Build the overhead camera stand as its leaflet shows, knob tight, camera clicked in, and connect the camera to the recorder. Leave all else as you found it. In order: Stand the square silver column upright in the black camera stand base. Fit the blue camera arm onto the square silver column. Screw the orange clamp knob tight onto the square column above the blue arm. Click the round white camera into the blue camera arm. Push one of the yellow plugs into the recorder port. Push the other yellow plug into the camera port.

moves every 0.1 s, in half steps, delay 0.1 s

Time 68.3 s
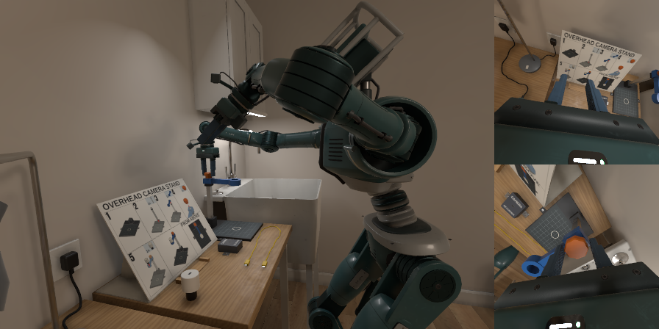C506 R454545545499600501418498558049e527509548 L471505426429567521529500596036e523486342

R500498500501396498500
R500500500501396498500
R498502499502396501500
R500500500502396501500
R500498500500398500500
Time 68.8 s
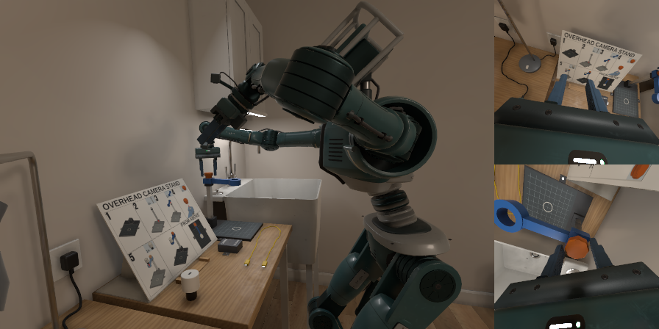C506 R454545545498600501407499463049e528507549 L471505426429567521529500596036e523486342

R500500500501398498500
R500500500503420499500
R500500500500462500500
R500500500
R500500500500500500500
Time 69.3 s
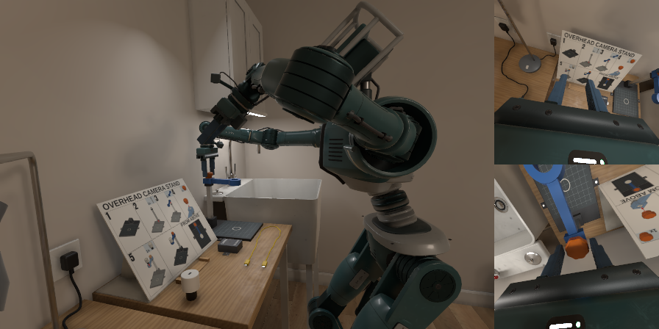C506 R454545545499600501457501410049e528506549 L471505426429567521529500596036e523486342

R500500500500500500460
R500500500500500500460
R500500500500502500460
R500500500500502500460
hold
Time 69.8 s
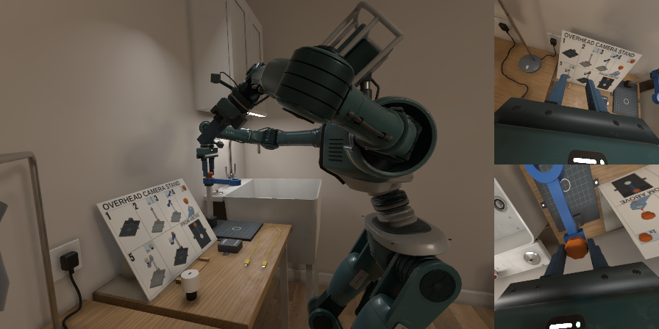C506 R454545545499600501457500410040e528506549 L471505426429567521529500596036e523486342

hold
R500500500500524500500
R500500500500566500500
R500502500500596500500
R500502500500604500500
